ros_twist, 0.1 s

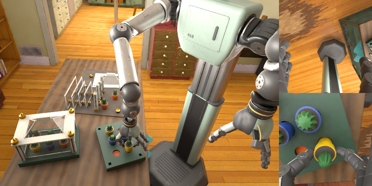R 533 -3 70, -1 0 -100, -77 64 1, 35, tips 0 -28 145, 23 87 141, 0 25 147, -23 78 145. L 448 384 377, -1 0 -100, 40 -92 0, 126, tips 0 76 145, 23 -74 147, 0 -74 147, -23 -74 147. Base. Camera 931 440 847, -56 -56 -61, -74 67 6

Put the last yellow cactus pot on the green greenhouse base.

right_twist: {linear: {x: 0.003, y: -0.003, z: -0.029}, angular: {x: 0.00, y: 0.00, z: 0.00}}
right_gripper: {position: 0.021}
right_thumb: {thumb_x: 0.000, thumb_y: 0.000, thumb_z: 0.000}
right_index: {index_x: 0.000, index_y: 0.000, index_z: 0.000}
right_middle: {middle_x: 0.000, middle_y: 0.000, middle_z: 0.000}
right_ring: {ring_x: 0.000, ring_y: 0.000, ring_z: 0.000}
left_twist: {linear: {x: 0.000, y: 0.000, z: 0.000}, angular: {x: 0.00, y: 0.00, z: 0.00}}
left_gripper: {position: 0.126}
left_thumb: {thumb_x: 0.000, thumb_y: 0.000, thumb_z: 0.000}
left_index: {index_x: 0.000, index_y: 0.000, index_z: 0.000}
left_middle: {middle_x: 0.000, middle_y: 0.000, middle_z: 0.000}
left_ring: {ring_x: 0.000, ring_y: 0.000, ring_z: 0.000}
cmd_vel: {linear: {x: 0.000, y: 0.000}, angular: {z: 0.00}}
